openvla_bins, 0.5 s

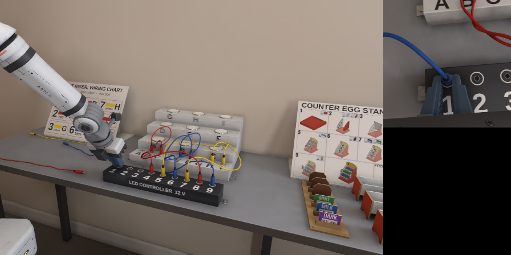R -255 122 848, 14 66 73, 95 13 -29, 11. Base. Camera 427, 3 -96 -29

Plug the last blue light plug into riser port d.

127 127 128 128 128 128 57 128 128 128
